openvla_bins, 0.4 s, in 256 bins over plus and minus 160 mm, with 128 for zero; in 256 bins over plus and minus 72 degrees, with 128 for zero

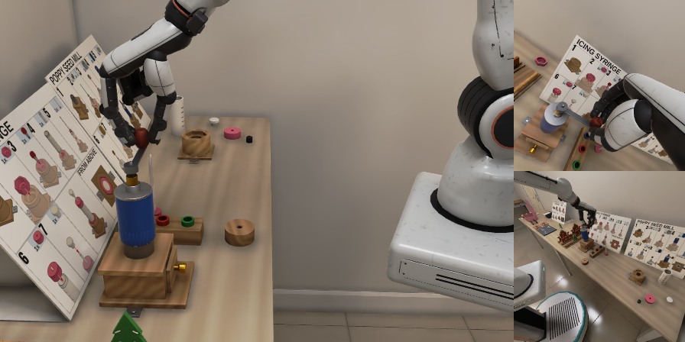R -195 -64 894, -1 89 45, -100 -3 4, 15, tips 22 46 176, 34 83 178, 9 82 178, -15 61 80, -32 60 72. Base. Camera 606, 2 -89 -45

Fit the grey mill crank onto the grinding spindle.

116 130 128 128 113 120 1 128 128 128 128 128 128 128 128 128 128 128 128 128 128 128 128 128 128
